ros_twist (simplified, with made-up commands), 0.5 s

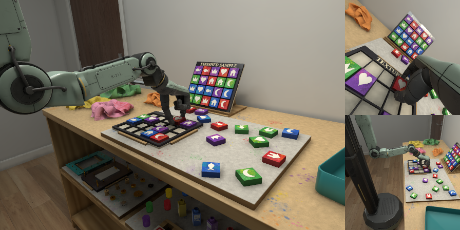R 581 15 52, 10 -9 -99, 99 -1 10, 25, tips 19 25 149, 20 85 150, 8 53 80, -13 50 71. Base. Camera -26 -542 348, 68 65 -33, 68 -73 -5

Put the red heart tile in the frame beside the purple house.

twist: {linear: {x: 0.002, y: -0.003, z: -0.006}, angular: {x: 0.16, y: 0.00, z: 0.00}}
gripper: {position: 0.010}
thumb: {thumb_x: 0.000, thumb_y: 0.000, thumb_z: 0.000}
index: {index_x: 0.000, index_y: 0.000, index_z: 0.000}
middle: {middle_x: 0.000, middle_y: 0.000, middle_z: 0.000}
ring: {ring_x: 0.000, ring_y: 0.000, ring_z: 0.000}
cmd_vel: {linear: {x: 0.000, y: 0.000}, angular: {z: 0.000}}
